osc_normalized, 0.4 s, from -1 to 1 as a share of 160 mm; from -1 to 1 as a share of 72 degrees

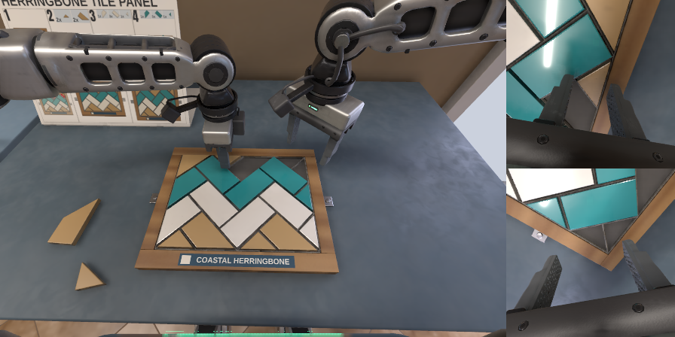R 400 -109 98, 0 0 -100, 71 70 0, 70. L 430 61 42, 1 0 -100, 100 -3 1, 39. Base. Head 0 53. Camera 114 0 405, 61 0 -80, 0 -100 0

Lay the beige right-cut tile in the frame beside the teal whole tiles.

[0.260, 0.001, 0.005, 0.000, -0.003, -0.116, -0.28, -0.130, 0.218, 0.273, 0.000, 0.004, 0.000, -0.43, 0.000, 0.000, 0.000, 0.000, 0.000]
